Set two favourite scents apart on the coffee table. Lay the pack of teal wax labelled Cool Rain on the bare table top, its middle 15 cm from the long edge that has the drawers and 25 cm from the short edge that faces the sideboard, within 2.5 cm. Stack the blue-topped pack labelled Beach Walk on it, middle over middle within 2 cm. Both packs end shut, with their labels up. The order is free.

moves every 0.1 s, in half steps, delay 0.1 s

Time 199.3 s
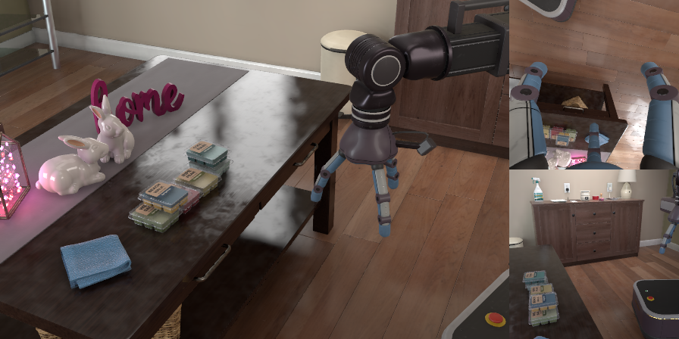C531 R542649470500600500428500430142t500418647i571541647m429541647e566587478

hold
R493500510t500506500i495497500m505497500
R483500528500502500500t500512500i490494500m510494500
R467500554500504500500t500511500i490494500m510494500
R451500577500506500500i497498500m503498500
R437500597500508500500t500507501i489494502m511494502
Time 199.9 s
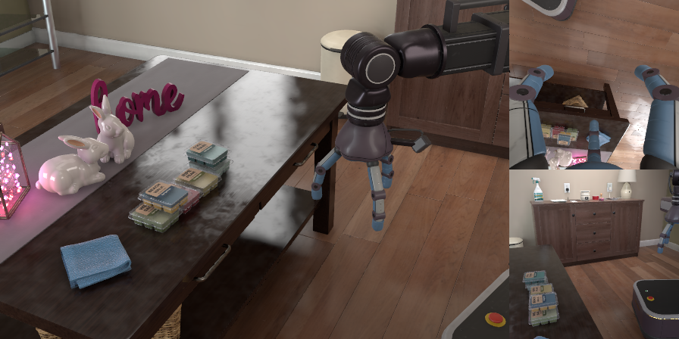C531 R539649475500600500427500431124t500430647i561535647m439535647e562587483

R429500612500508500500t500496500i499499500m501499500
R424500620500508500500t500500499i498499499m502499499
R424500623500508500500t500500499i499500500m501500500
R423500625501510501500t500517501i480489500m520489500
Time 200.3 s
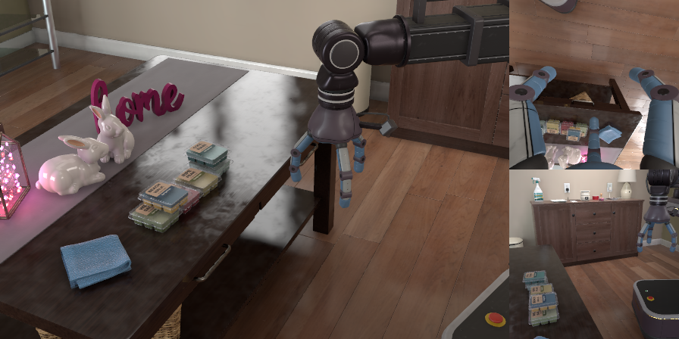C531 R528649493500600499424500435119t500430647i558533647m442533647e551587499

R424500623501510501500t500502500i501501499m499501499
R421500623501510501500
R421500623500508500500t500493499
R421500623500508500500
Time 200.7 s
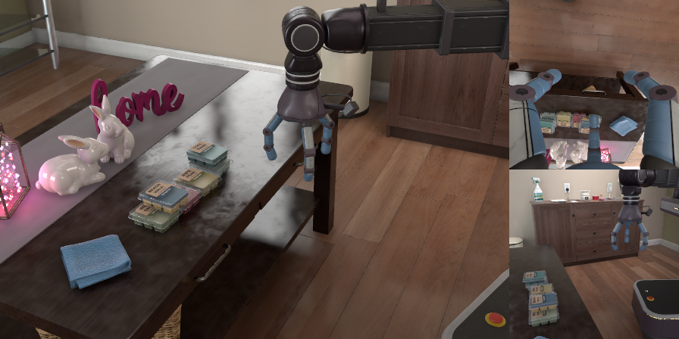C531 R515649513500600499421500439113t500435647i555532647m445532647e538587515

R423500625501510499500i502501500m498501500
R424500623503510500500
R424500623503510500500
R423500622501508501500
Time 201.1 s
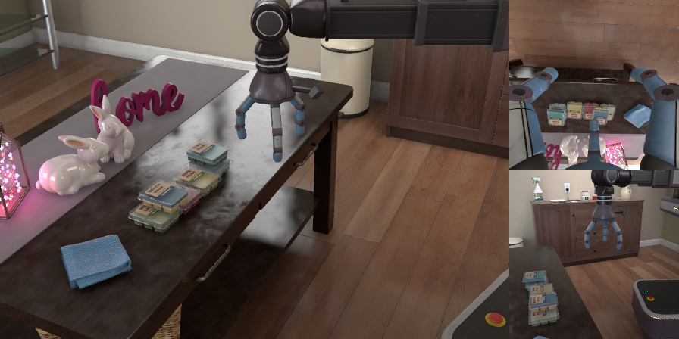C531 R502649533500600500418500443119t500433647i559534647m442534647e525587532

R421500623501508501500
R421500623500510500500
R423500625500510500500
R423500625500510500500
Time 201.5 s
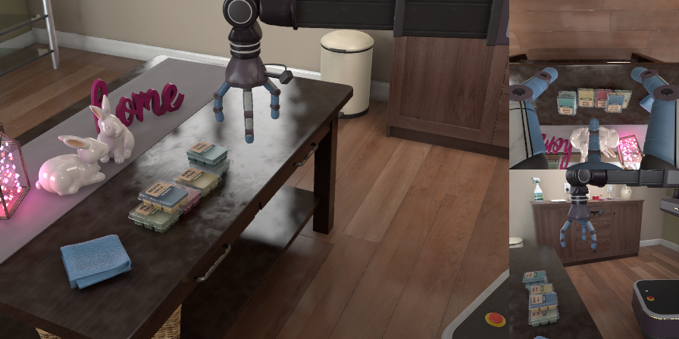C531 R489649552500600500415500447119t500433647i559534647m442534647e512587550

R423500622501508501500
R423500622501508501500
R423500622501510501500
R424500620500510500500
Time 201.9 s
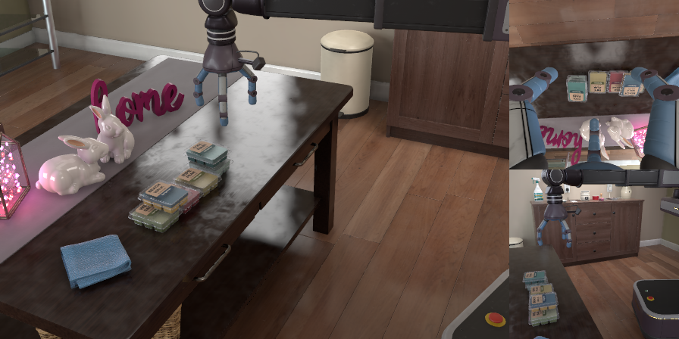C531 R477649572500600500413500451119t500433647i559534647m442534647e499587567

R428500616500508500500
R437500600500506500500
R449500581500506500500
R467500554
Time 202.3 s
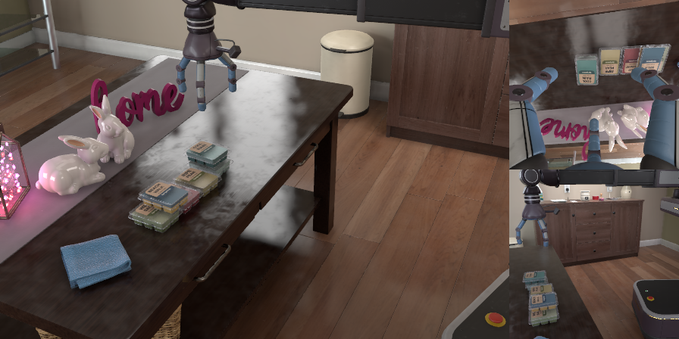C531 R465649590500600500411500455119t500433647i559534647m442534647e487587583

R481500529
hold
hold
hold
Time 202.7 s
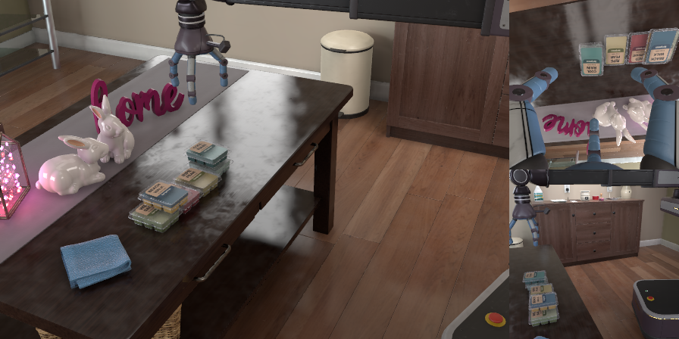C531 R462649595500600500410500457119t500433647i559534647m442534647e485587587

hold
R500508500e501508499
R500522500e501522499
R500540500e501540499
R500556500e501552499
R500570500e501558499
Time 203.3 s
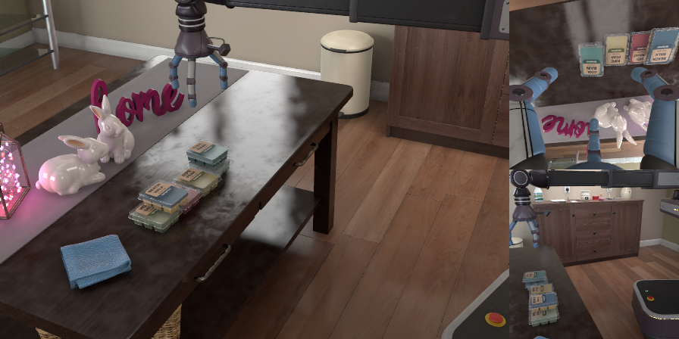C531 R462652595500600500410500457119t500433647i559534647m442534647e485592587

R500574500e501560499
R500572500e501560499
R500572500e501560499
R500574500e501560499
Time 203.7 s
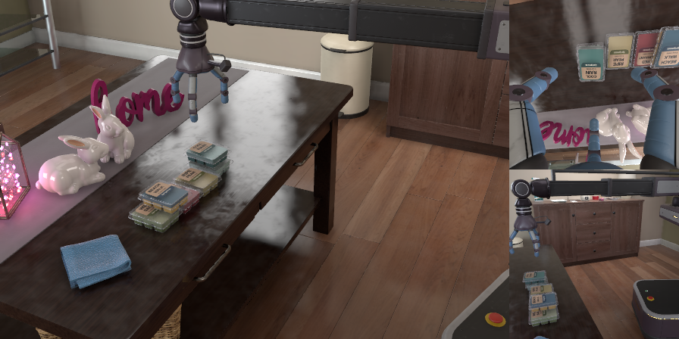C531 R462662595500600500410500457119t500433647i559534647m442534647e485602587

R500572500e501560499
R500574500e501560499
R501574501e501560499
R501572501e501560499
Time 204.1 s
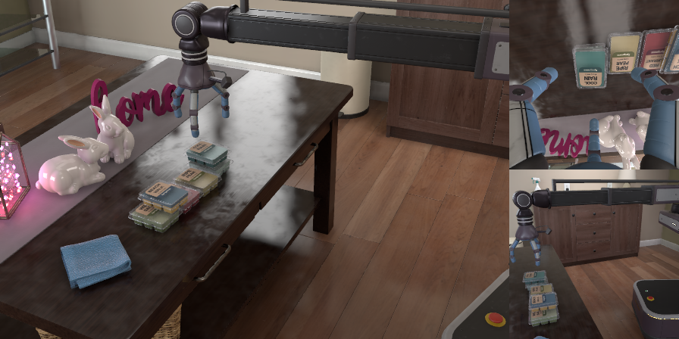C531 R462672595500600500410500457119t500433647i559534647m442534647e485612587

R500564500e501560499
R500550500e501550499
hold
hold
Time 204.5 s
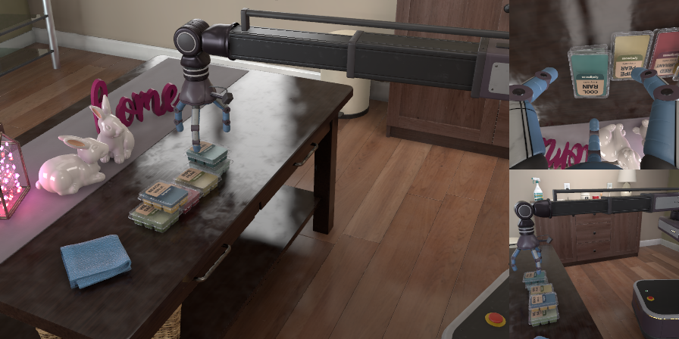C531 R462682595500600500410500457119t500433647i559534647m442534647e485621587

hold
hold
hold
R500512500e501512499
R500528500e501528499
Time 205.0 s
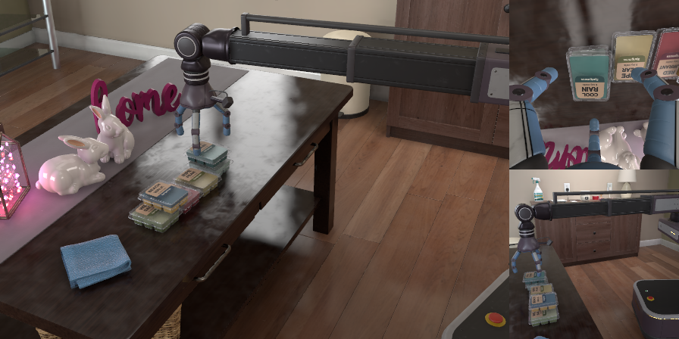C531 R462683595500600500410500457119t500433647i559534647m442534647e485621587

R500548500e501544499
R500558500e501554499
R500558500e501558499
R500546500e501546499
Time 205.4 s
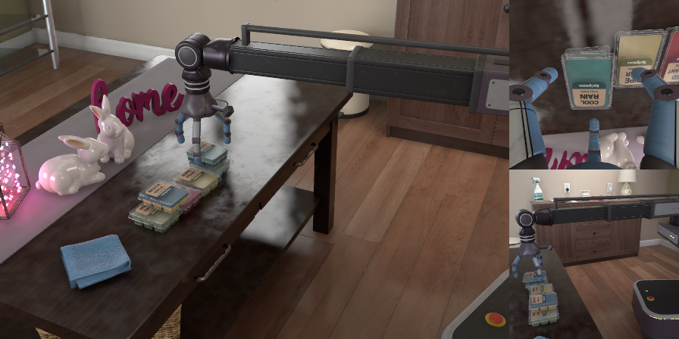C531 R462691595500600500410500457119t500433647i559534647m442534647e485629587

hold
hold
hold
hold
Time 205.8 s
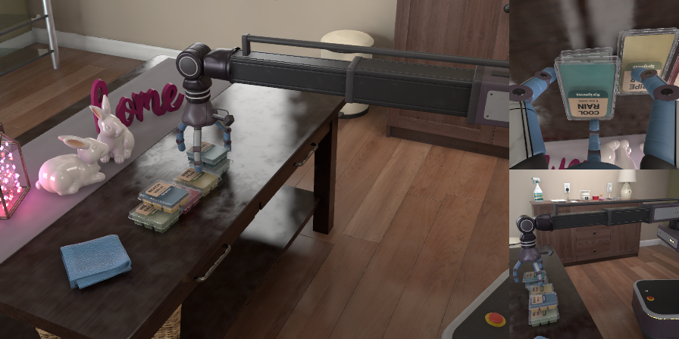C531 R462694595500600500410500457119t500433647i558534647m442534647e485632587

Rt500505500i497498500m503498500
Rt500511500i492495500m508495500
Rt500512500i490494500m510494500
Ri490494500m510494500
Rt500492500i490494500m510494500
Rt500490500i490494500m510494500
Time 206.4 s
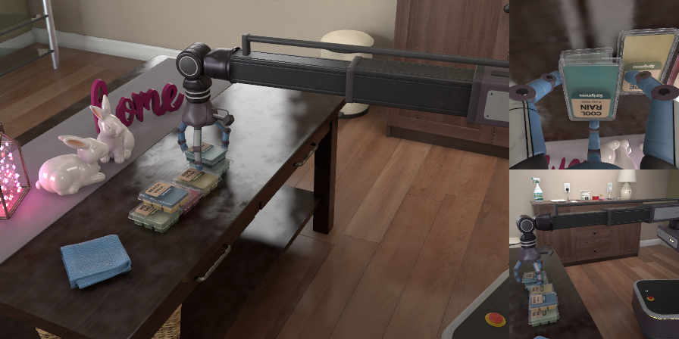C531 R462694595500600500410500457095t500444647i548528647m452528647e485632587

Ri490494500m510494500
Rt500505500i497498500m503498500
Rt500512500i494497499m505497499
Rt500515499i492495498m508495498
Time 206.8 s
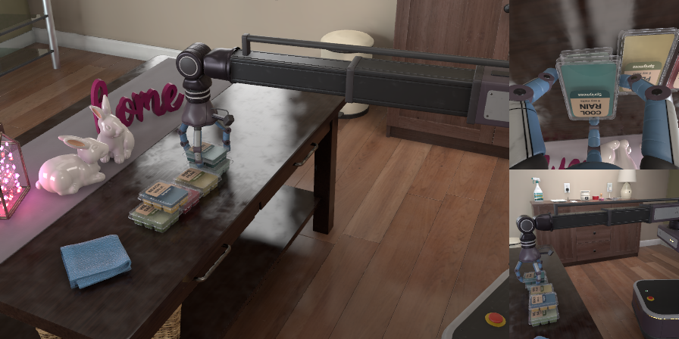C531 R462694595500600500410500457086t500438647i540523647m460523647e485632587

Ri491495498m509495498
Rt500512499i488492498m512493498
Rt500511500i488492498m511494498
hold
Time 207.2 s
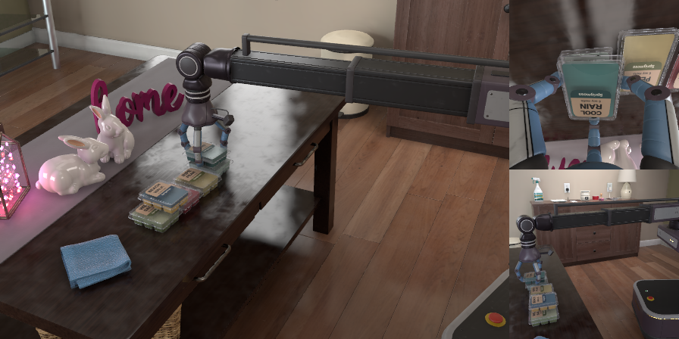C531 R462694595500600500410500457077t500445646i537522646m464521646e485632587

hold
R500498500
R500486500e500488500
R500470500e500472500
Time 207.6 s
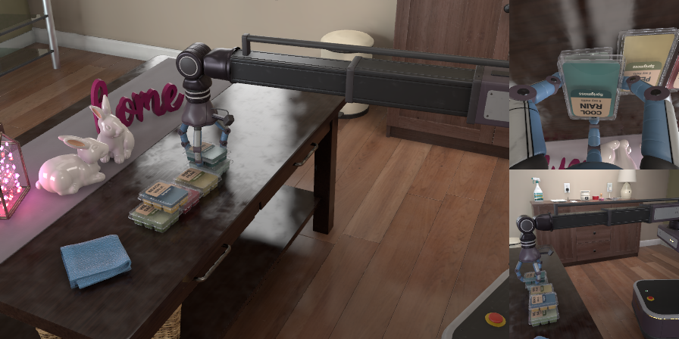C531 R462694595500600500410500457076t500446647i537523646m464521646e485632587

R500456500e500458500
R500454500i489491498m511496499e500456500
R500466500e501468499
hold
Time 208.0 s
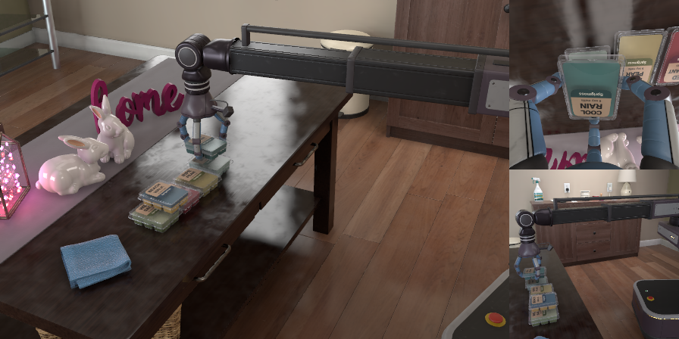C531 R462687595500600500410500457076t500446647i537522646m465521646e485625587

hold
hold
R511500518
R521500539
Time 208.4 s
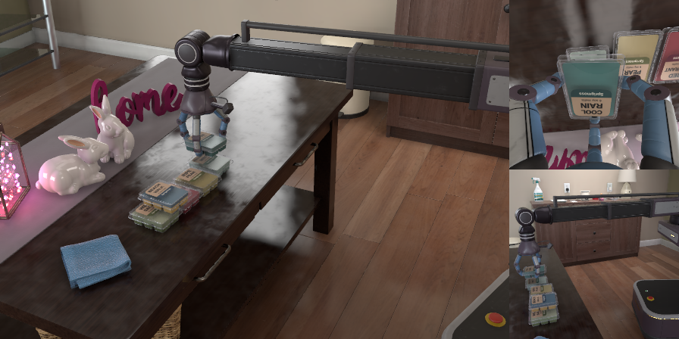C531 R462686596500600500410500457076t500446647i538522646m465521646e485625587

R539500569
R550500590
R559500609
R567500619
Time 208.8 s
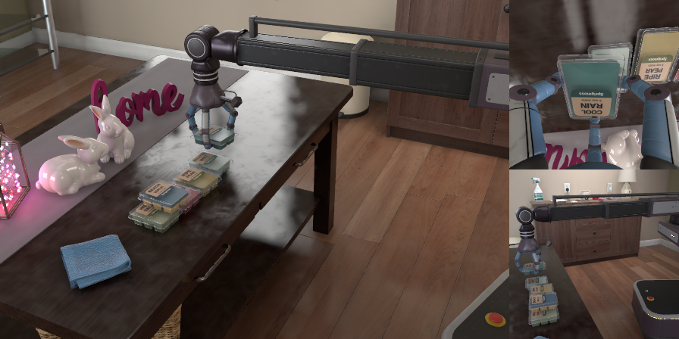C531 R469686609500600500410500457076t500446647i538522646m465521646e492625598

R570500625
R573500627
R572500629
R572500629
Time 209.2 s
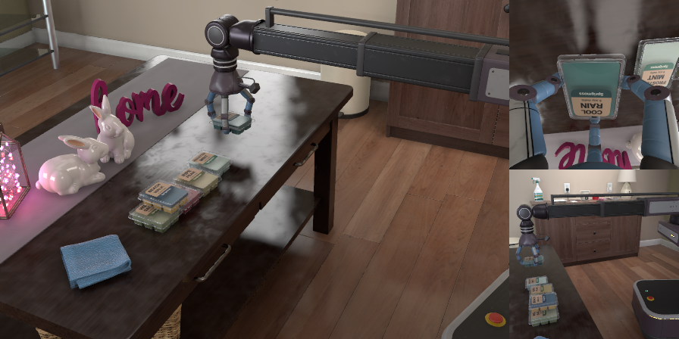C531 R480686629500600499410500457076t500446647i538522646m465521646e502625617

R572500629i488493498m510496498
R570500627
R571500626
R571500626
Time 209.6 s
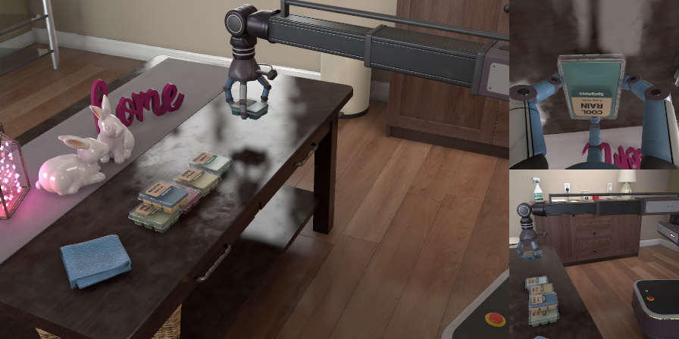C531 R491686650500600499410500457076t500447647i537523646m466522646e511625635

R573500627
R570500627
R567500622
R564500614
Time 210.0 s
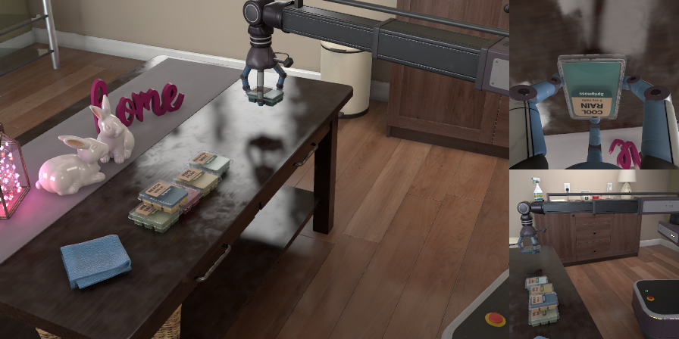C531 R503686670500600499410500457076t500447647i537523646m466522646e521625654

R553500596
R543500575
R526500546
hold
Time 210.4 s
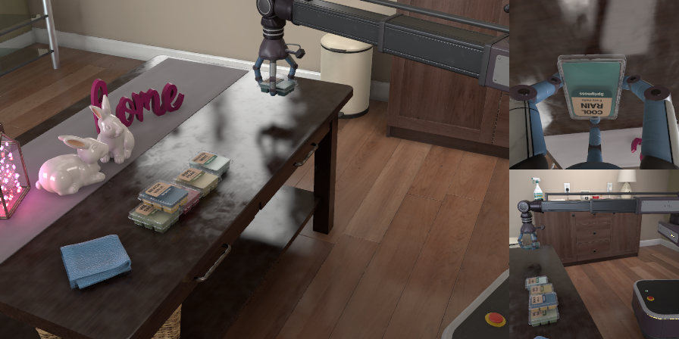C531 R510686684500600499410500457076t500447647i537523646m466522646e528625666

hold
hold
hold
R500504500
R500518500e500518497
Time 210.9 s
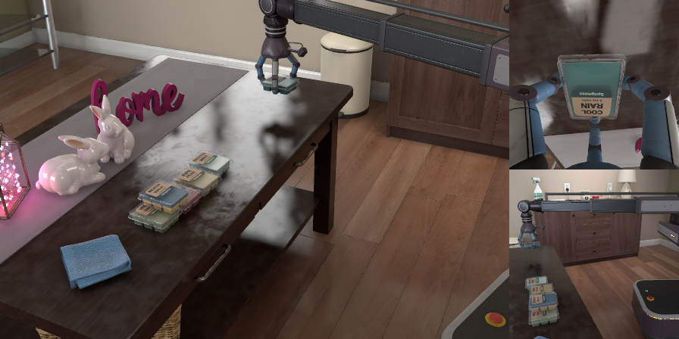C531 R511686685500600500410500457076t500447647i537523646m466522646e528625667

R500536500e500536497
R500556500e500550497
R500566500e500558497
R500568500t501509500m509496498e501560499
